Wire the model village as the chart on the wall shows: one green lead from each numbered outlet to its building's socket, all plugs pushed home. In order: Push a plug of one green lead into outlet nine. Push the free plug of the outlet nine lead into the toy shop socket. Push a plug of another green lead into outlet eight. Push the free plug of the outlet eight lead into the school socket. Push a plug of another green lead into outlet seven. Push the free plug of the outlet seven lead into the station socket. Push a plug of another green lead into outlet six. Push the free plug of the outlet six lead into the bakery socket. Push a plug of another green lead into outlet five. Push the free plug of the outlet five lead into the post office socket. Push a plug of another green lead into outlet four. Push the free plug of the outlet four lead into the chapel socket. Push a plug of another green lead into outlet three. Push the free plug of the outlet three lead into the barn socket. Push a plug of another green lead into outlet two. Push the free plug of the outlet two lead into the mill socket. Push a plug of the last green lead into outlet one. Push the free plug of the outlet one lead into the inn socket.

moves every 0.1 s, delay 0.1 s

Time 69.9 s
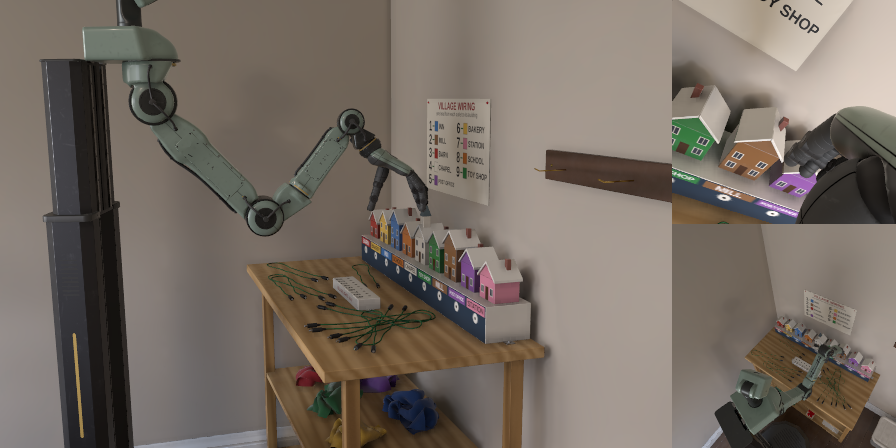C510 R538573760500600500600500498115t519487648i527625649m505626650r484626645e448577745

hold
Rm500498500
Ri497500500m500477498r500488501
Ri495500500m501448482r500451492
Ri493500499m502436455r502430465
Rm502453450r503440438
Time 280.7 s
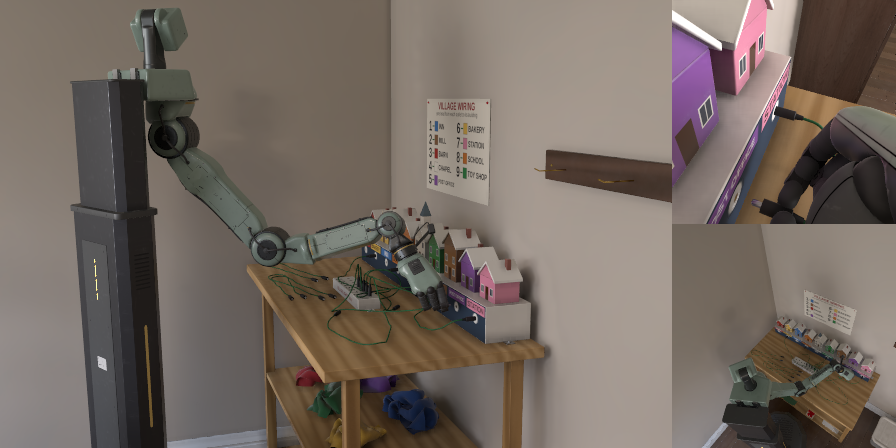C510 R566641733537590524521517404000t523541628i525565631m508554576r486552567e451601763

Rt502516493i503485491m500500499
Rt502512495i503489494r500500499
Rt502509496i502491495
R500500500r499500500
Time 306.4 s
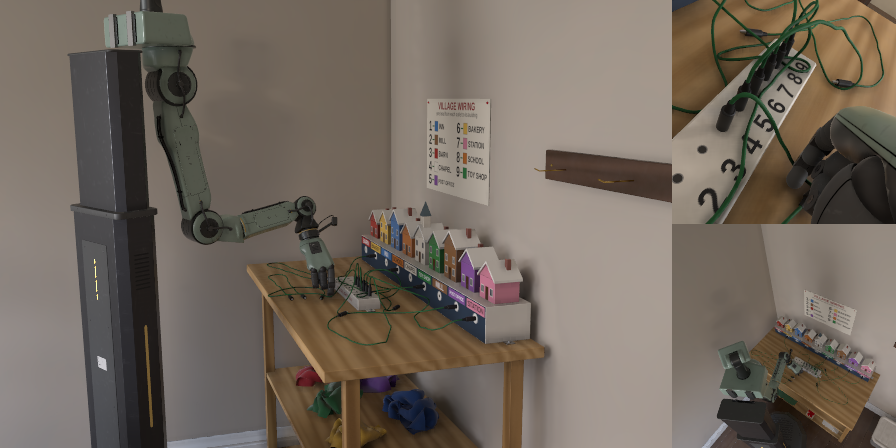C510 R487647817508597523528520406038t519517639i520596641m508552590r487548580e398590783

R489501496
R493500498i500500499
R498495499
R501489500
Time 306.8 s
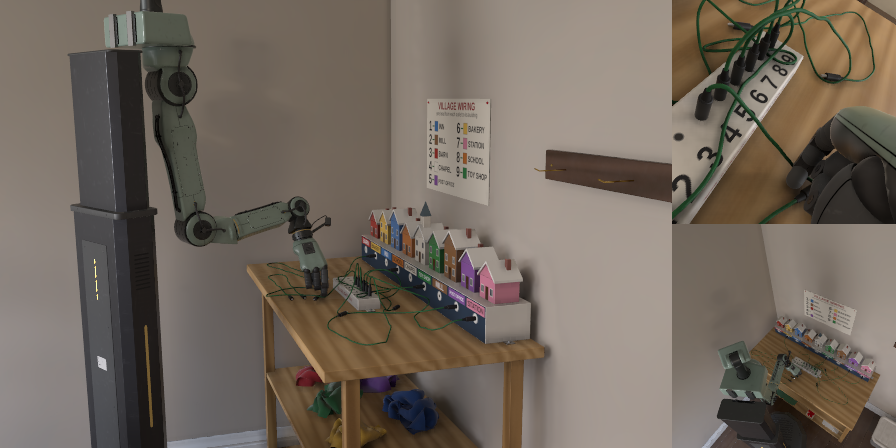C510 R483647816508597523528520406038t519517639i520595640m508552590r487548580e395591782

R502484501
R501482501
R500488500
hold
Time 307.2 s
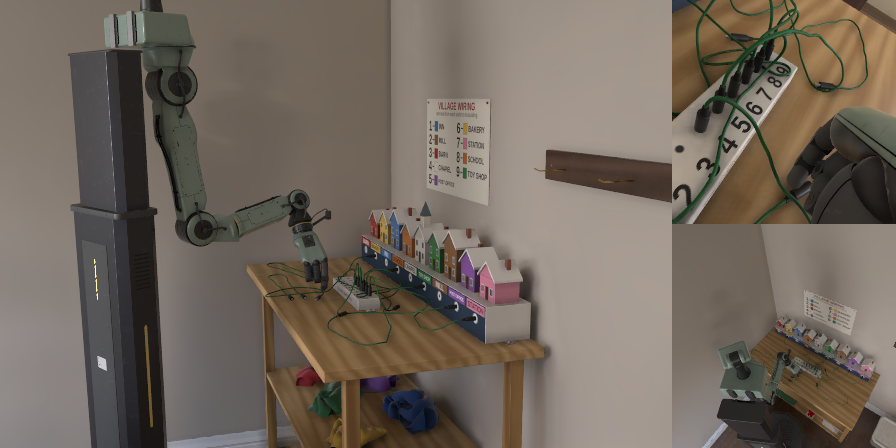C510 R484640816508597524528521406038t519517639i520595640m508552590r487548580e396590782

hold
hold
R500498500
R500491500e500491500
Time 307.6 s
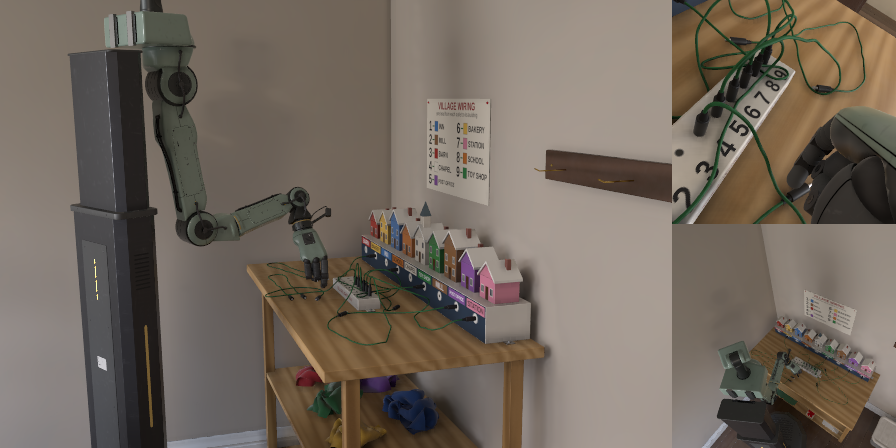C510 R484640816508597524528521406038t519517639i520595640m508552590r487548580e396590782

R500483500e500482500
R500477500e500478500
R500476500e500479500
R500477500e501479500
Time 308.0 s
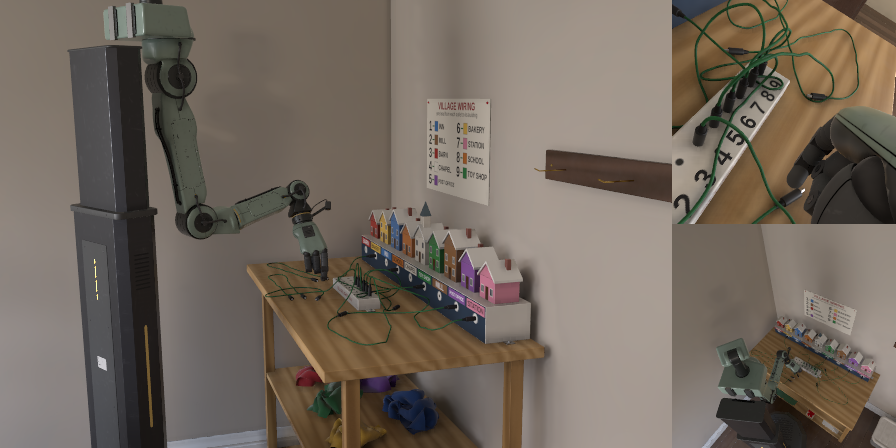C510 R484631816508597524528521406038t519517639i520595640m508552590r487548580e396582782

R500482500e500479500
R500490500e500485500
hold
hold
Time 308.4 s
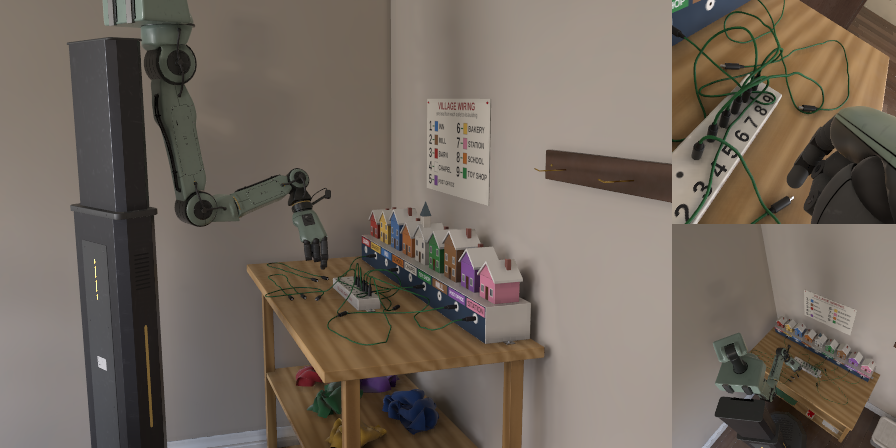C510 R484625816508597524528521406038t519517639i520595640m508552590r487548580e396576782

hold
hold
R498501499499501499500t501502497i501498497
R495503498498504498500t502505491i502495492
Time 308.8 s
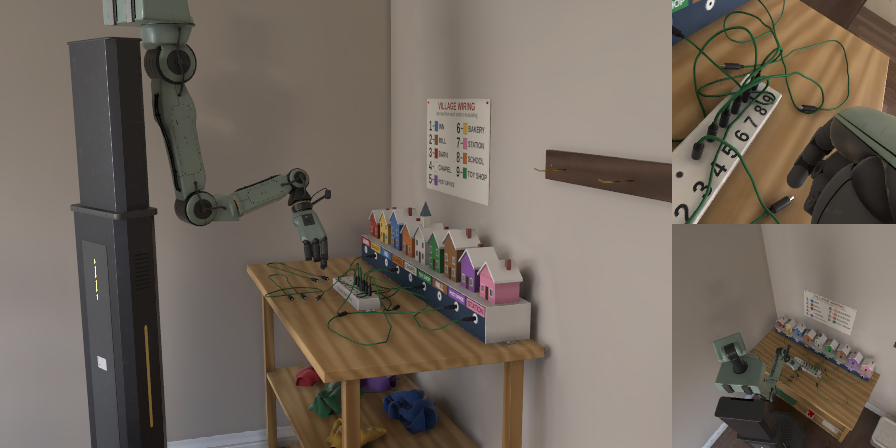C510 R483625816509597523527520406037t520517638i520595639m508552590r487548580e396576782

R488509495496510496500i502495492
R482514492493517494500t501504493i501496494
R479517491491522492500t501504497i501496498
R480519492490524491500
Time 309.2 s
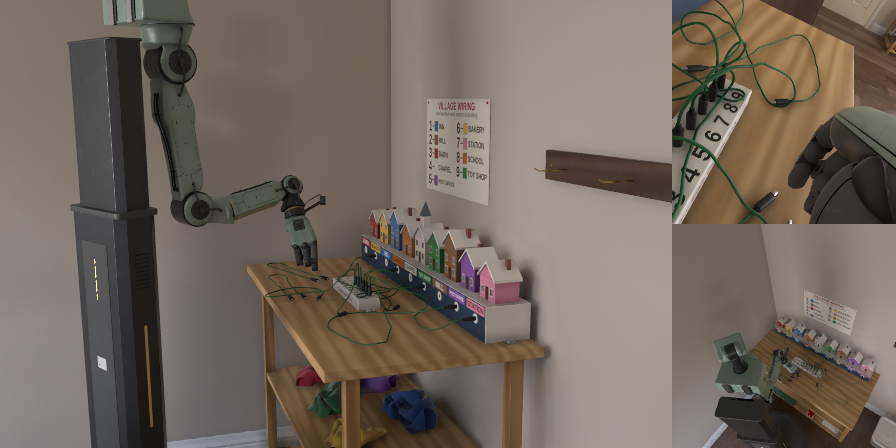C510 R477631812521597510505509401028t521523629i522589630m508552590r487548580e393576782

R484524494492521492500t501503500
R490526496494515494500t500498501
R495521497497508498500t500502501i500496499m500500499r500500499
R498512499t500501500i500499500m500501500r500500501
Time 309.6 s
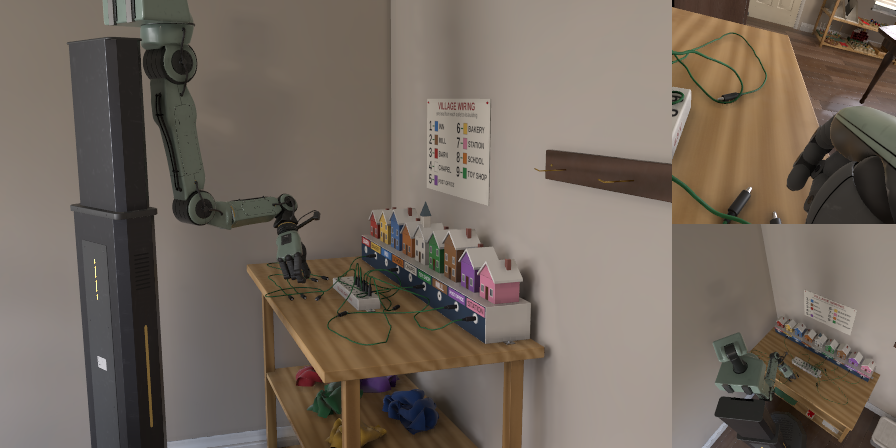C510 R472641810531595494482500402026t522524629i523586630m508552589r487548580e395576785

R499505500t500504498i500497499m500500499r500500499
Rt501501499i500502500m500500501r500500501
R500500500500500500500
Rt500499501i500502501
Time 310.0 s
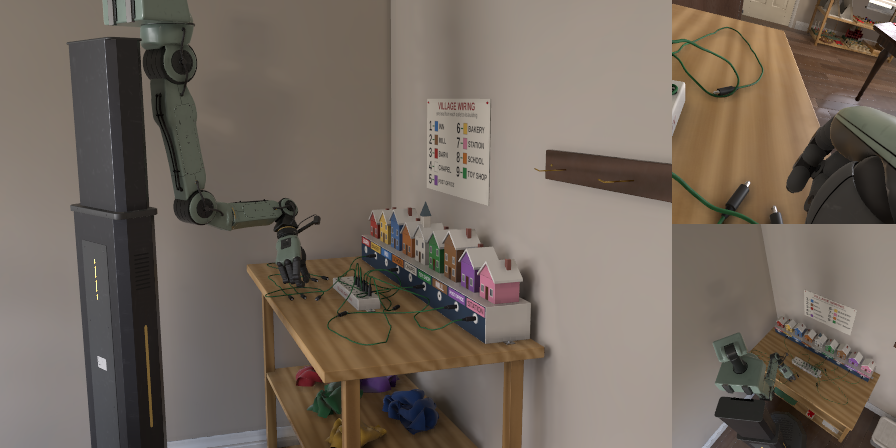C510 R472642809530595494482500402023t523527628i523585630m508552590r487548580e395576785

R501499500t500501500i500499500
R501497500500498500500r500500499
R502493500500495500500t500508498i501493498m500500497r500500497
R505485499500489499500t500502500i500498500m500501500r500500499
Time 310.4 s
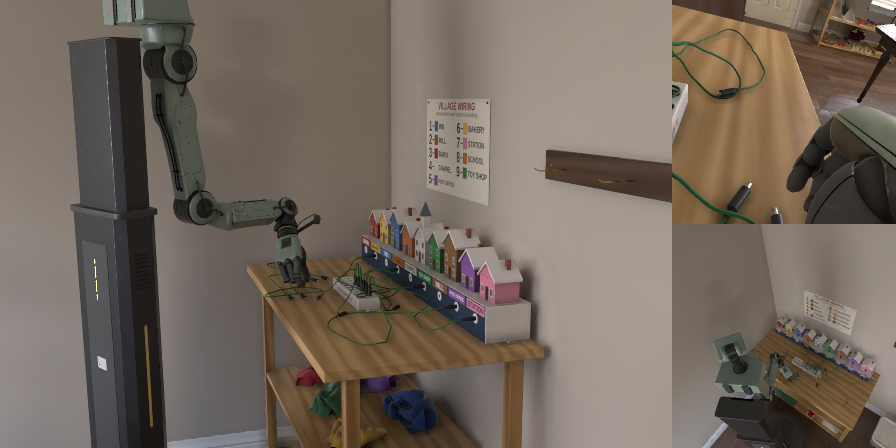C510 R473641810530595495485500401020t523529628i523583629m508552589r487548579e394576784

R508478499501482498500t500505499i500496499m500500499r500500499
R510474498501476497500t500497501i500502501m500500501r500500502
R513474498501473497500t500498501m500500501
R517478498502471497500r500500501
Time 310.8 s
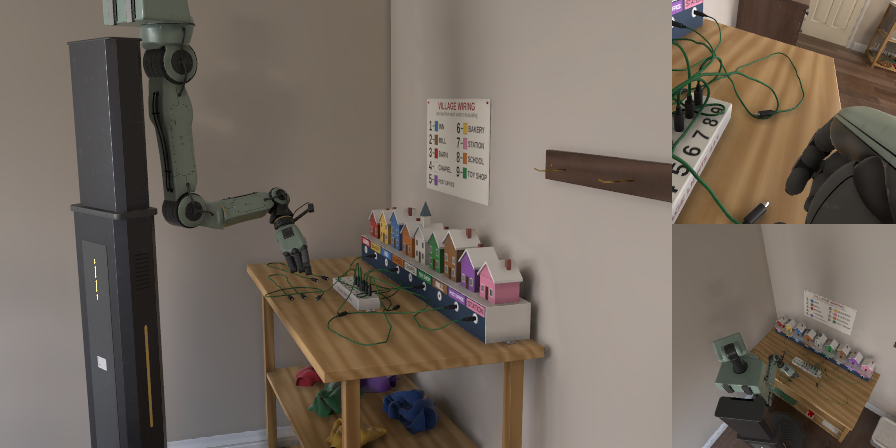C510 R477630810533594508519501402018t523530628i523582630m508552589r487548580e386577776

R521483499502471496500
R524488499501471496500
R526492499501471496500
R527494499502473496500
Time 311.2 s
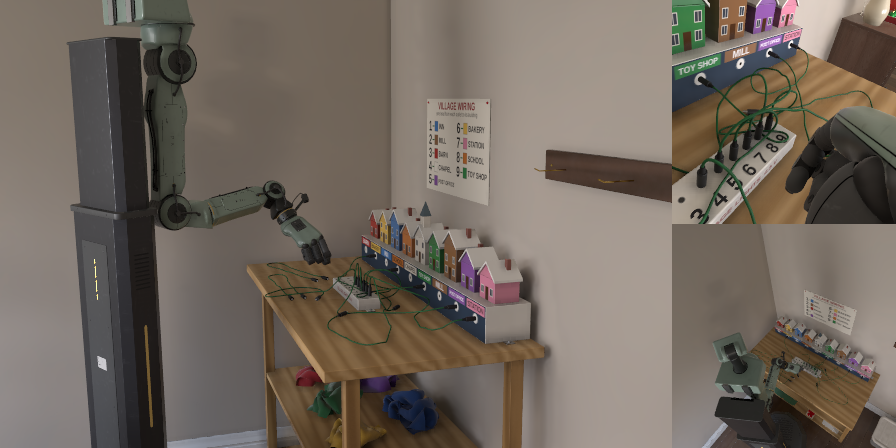C510 R488624810529593524560502420019t523530629i523583630m508553590r487548580e378576770

R526493499502476497500
R523490499501479497500
R521488500501482497500
R516490500501487497500
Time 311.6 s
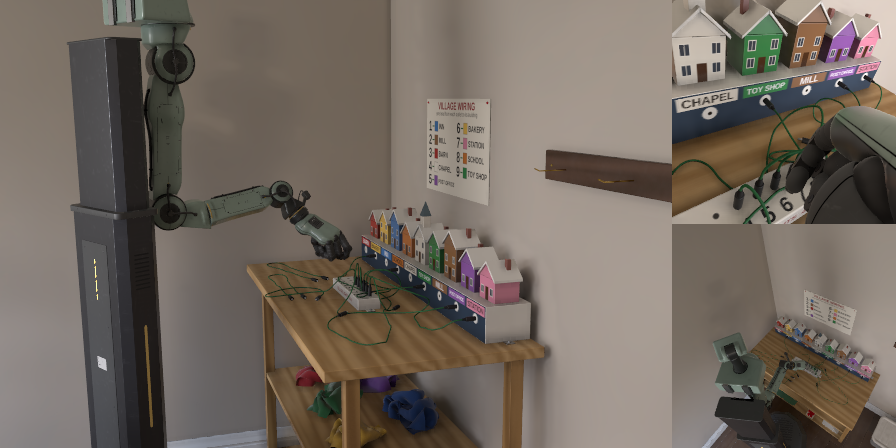C510 R498620810522591534583501444019t523530629i523583630m508553590r487548580e378577772

R510493499501493498500
R504497499501497499500
hold
R500500500
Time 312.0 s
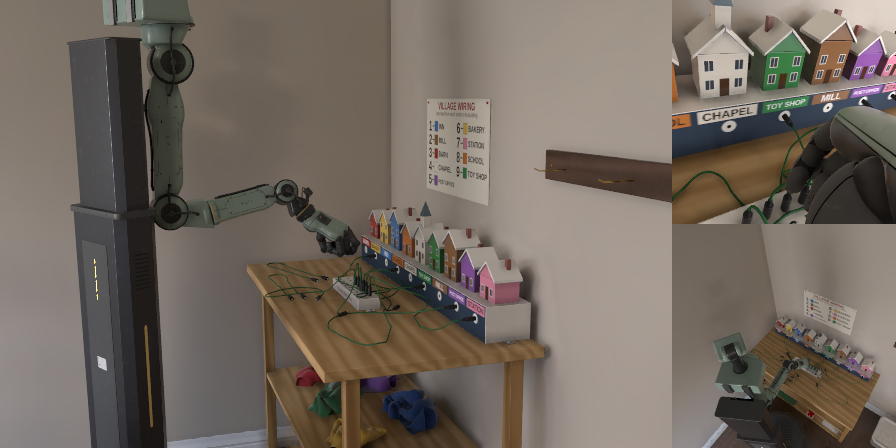C510 R500618810521591537587500450019t523530629i523583630m508553590r487548580e379577772

hold
hold
R499501500500497500500
R499502500499493500500
R499503499499487499500
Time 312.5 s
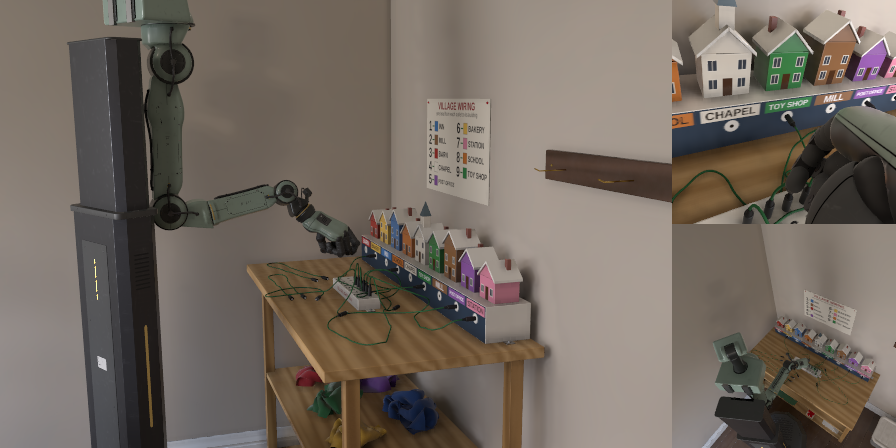C510 R500619810519591537589500455019t523530629i523583630m508553590r487548580e378577772

R499504499500482499500
R499504498500480499500
R499503499499479499500
R499503499499478499500
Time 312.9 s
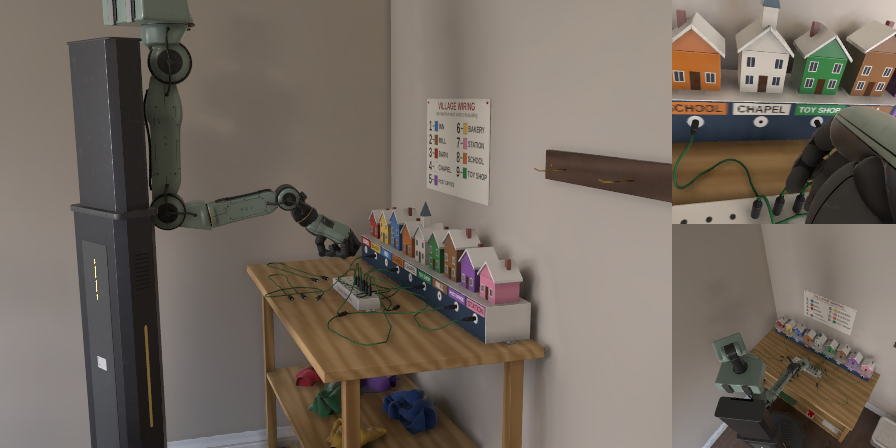C510 R499621809509591540598498483019t523530629i523583630m508553590r487548580e379577773

R500504499499477499500
R500504499499476499500
R500504499499475499500
R500503499499473499500
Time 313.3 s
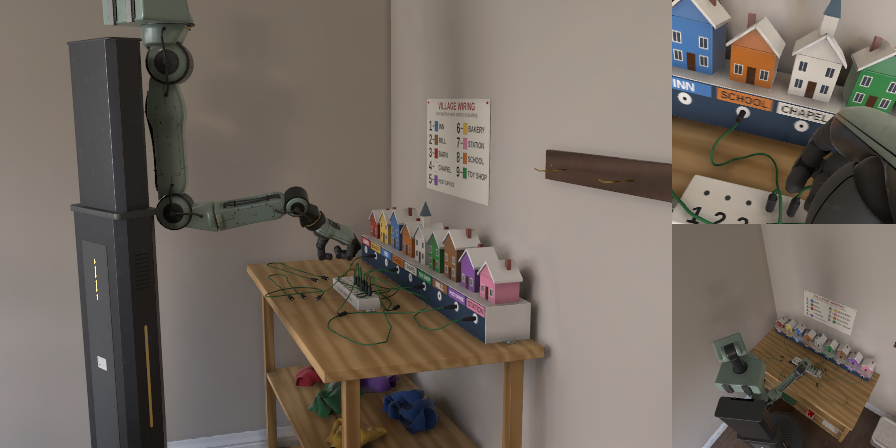C510 R498622809496592539598496519019t523530629i523583630m508553590r487548580e386577775

R499503500499471499500
R499504500499469499500
R500505500498468499500
R500504500498467499500
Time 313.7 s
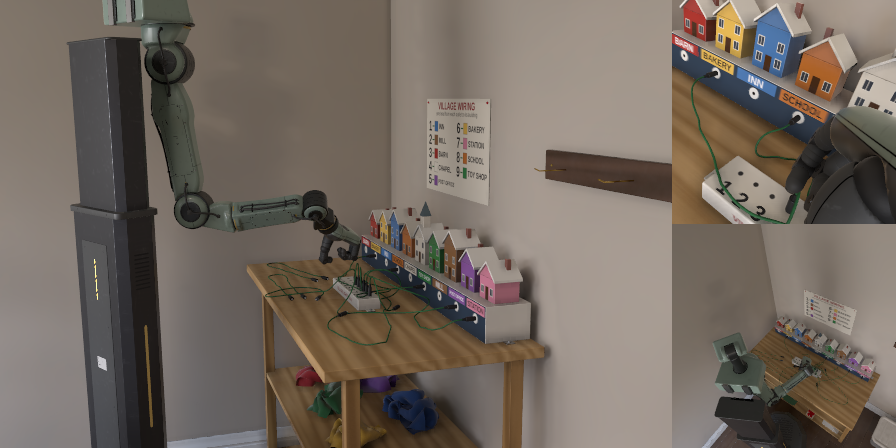C510 R497624809481593532579495561019t523530629i523583630m508553590r487548580e401575773

R499504501498467500500
R499504501498468500500
R499504502498468499500
R498505502498467499500
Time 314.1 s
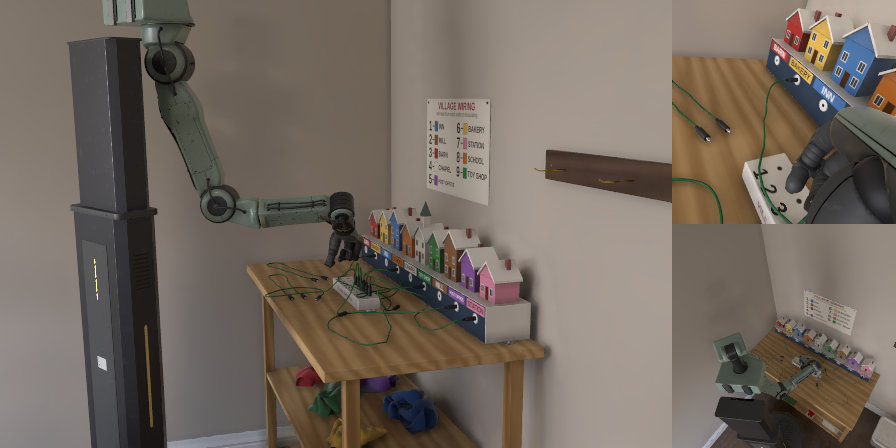C510 R496626809471594518540495592019t523530629i523583630m508553590r487548580e420571773

R498505501498467499500
R498505501498468499500
R498505502498468499500
R498505502498467499500
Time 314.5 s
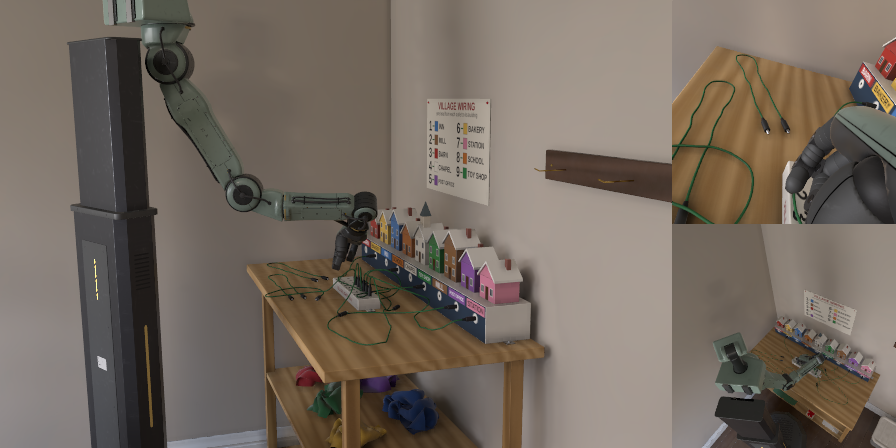C510 R495629808468595500491497600019t523530629i523583630m508553590r487548580e436563776

R498506502498468499500
R498509502498472499500
R498513501498477499500
R499513500499486499500
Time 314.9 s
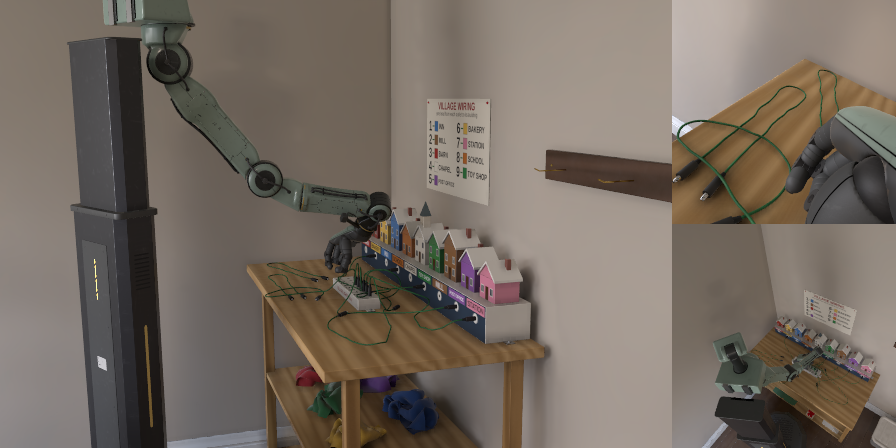C510 R495633808473595485450500586019t523530629i523583630m508553590r487548580e449554783

R500510500499495500500
R500506500
hold
hold
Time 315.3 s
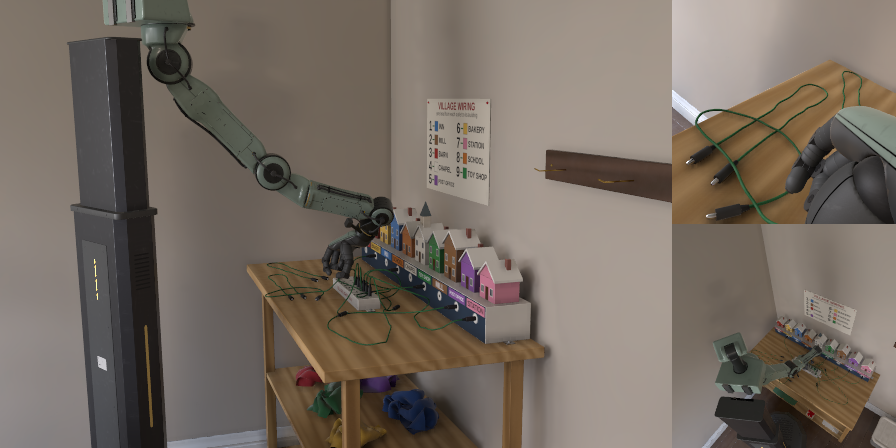C510 R495636808474595483446500584019t523530629i523583630m508553590r487548580e452551784

R494505499500497499500t500501500
R487512497500494499500
R479520496501490500500t500505498i500496499m500500498r500500498
R475525495501488500500t500501500i500498501m500499500r500501500
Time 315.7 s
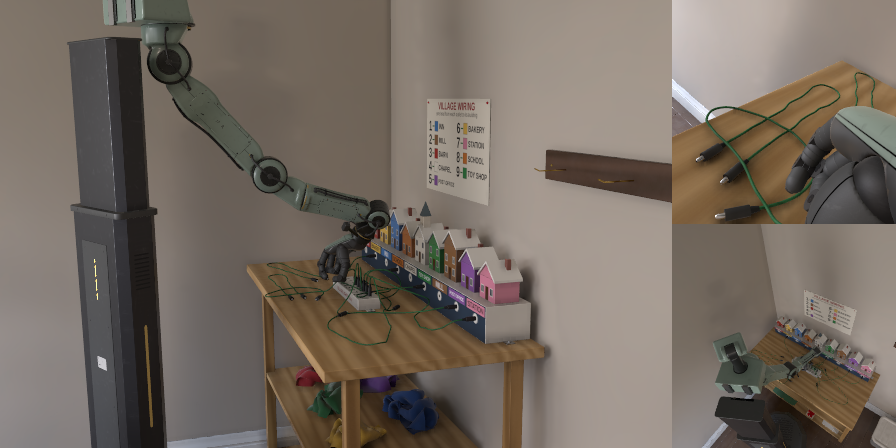C510 R489641807476595481438500579017t523531629i523582630m508553589r487548579e448554784

R480527496500492500500t500504499i500497499m500500499r500500499
R488525498t500499501i500500501m500500501r500500501
R495517499500499500500
R499509499
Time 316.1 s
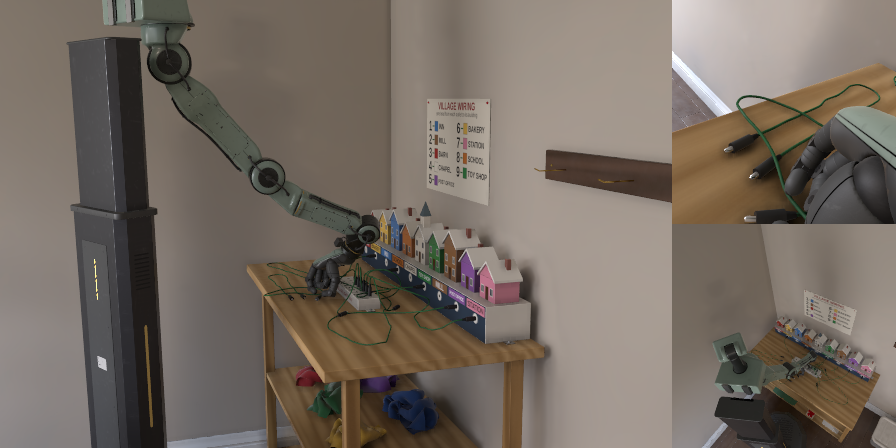C510 R483652806477595479433500574015t523533629i523580630m508552589r487548579e449553786

R500504500
Ri500501501
hold
Ri499502501
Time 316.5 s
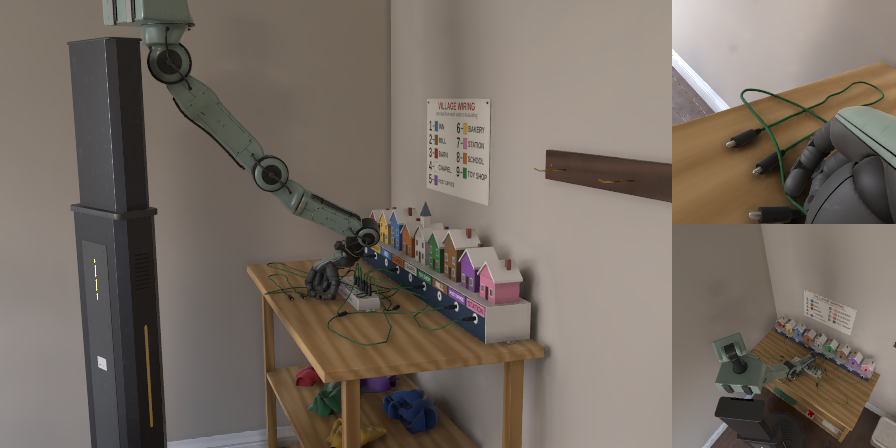C510 R483652806477595480432500574015t523532629i523580630m508552589r487548580e450552786

hold
Ri499503501
Rt500502500i500500501
R500502500t499505500i500496501
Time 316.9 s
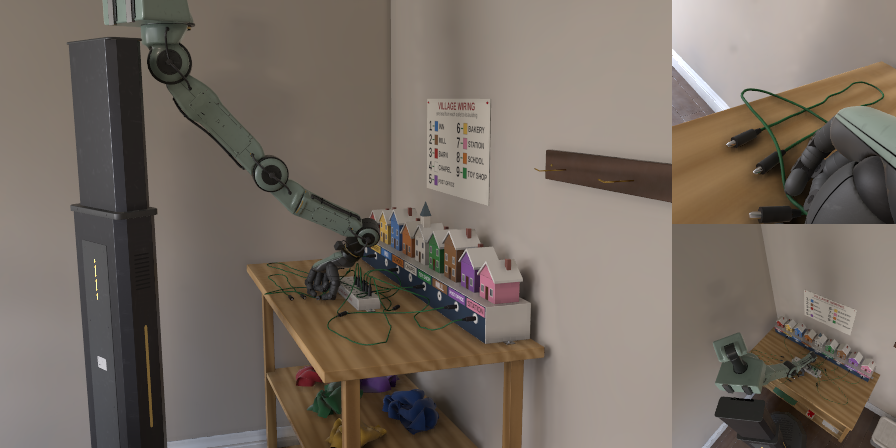C510 R483652806477595480432500574015t523532629i523580630m508552589r487548580e450553786

R500503500t500505500
Ri500499501
Ri500502501
Rt500502500
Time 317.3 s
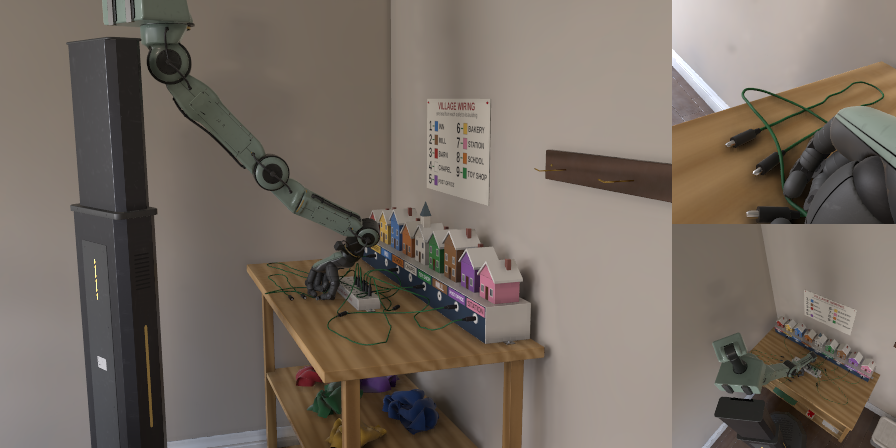C510 R483652806477595480432500574009t523537629i524578630m508552590r487548580e451552786

hold
Rt499502500
Rt499502500
hold
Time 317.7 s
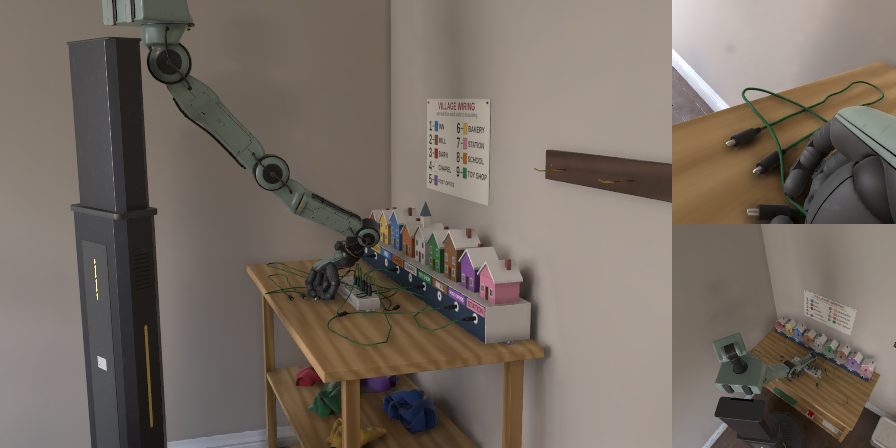C510 R483653806477595480432500574008t522539629i524579629m508553590r487548580e451552786

Rt500502500
hold
hold
hold
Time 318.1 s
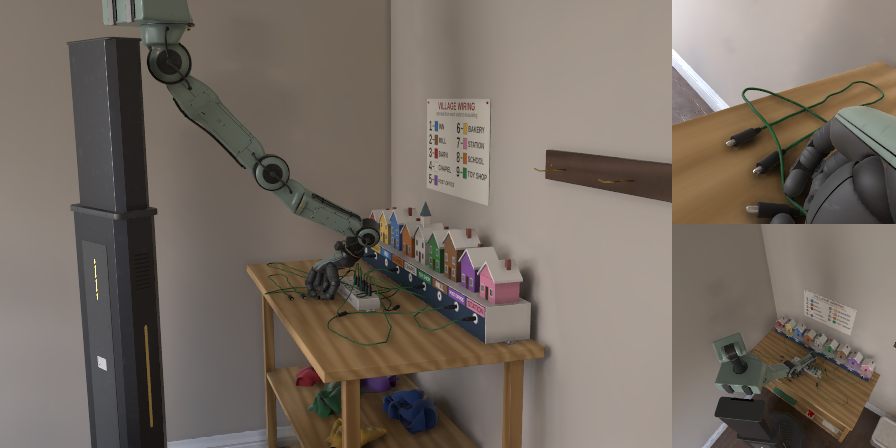C510 R483653806477595480432500574007t522540629i524579629m508553590r487548580e451552786

Rt500498499i500499500
Rt501504497i501494498m500500497r500500498
Rt502511494i502488495m500500496r500500496
Rt502516492i503484493
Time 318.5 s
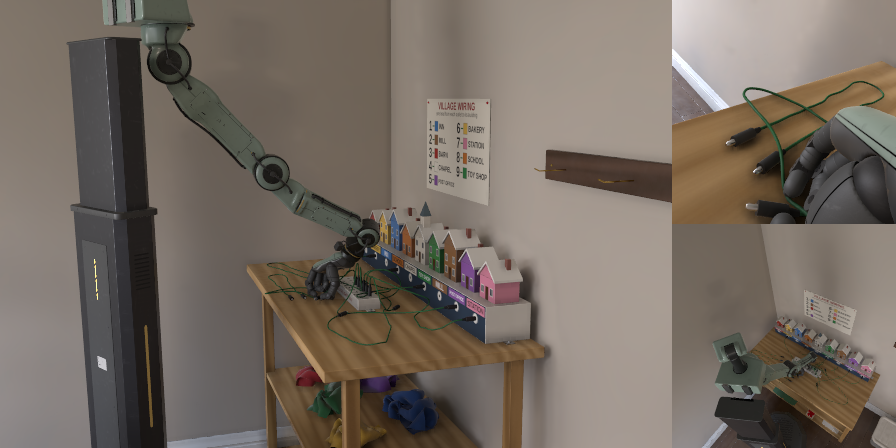C510 R483653806477595480432500574000t523543626i525573627m508553587r487549578e451552786

Rt501513495i502488496m500500496r500500496
Rm500500496r500500497
Rt501513494i501488495m500500496r500500497
R500500500t501515493i502486494m500500496r500501497
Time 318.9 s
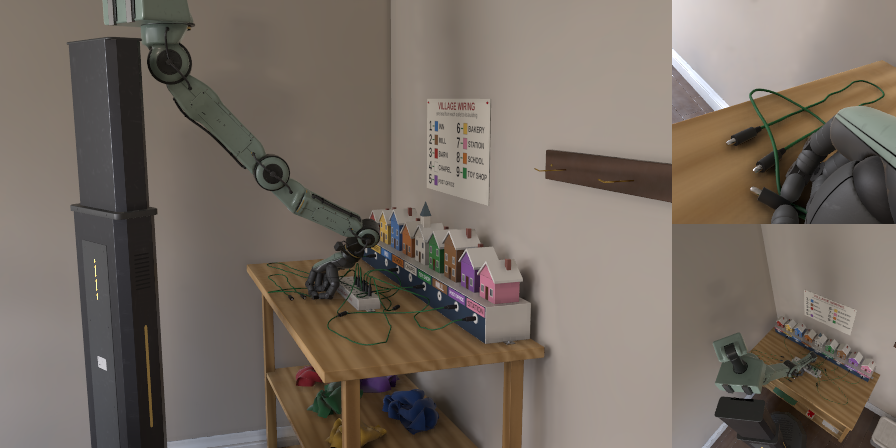C510 R483653806478595480432500574000t523546626i525571628m508553582r487549573e451552786

R500497500i502485493m500500496r500501497
R500493500t502516492r500501497
R500485500t502516491i503483491m500500497r500501497
R499477500t502517491m500501497
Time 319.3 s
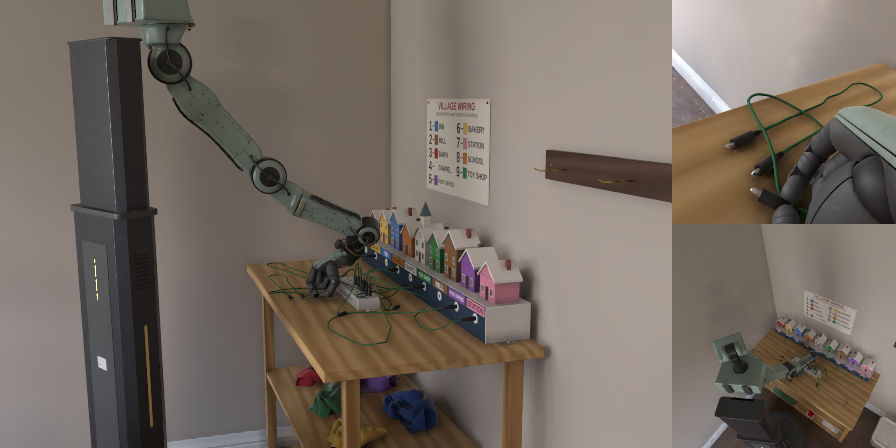C510 R484649806478595480432500574000t523547627i524571630m508553578r487550569e446556785

R499471500
R499469500i503483490r500501499
R500476500
R500486500
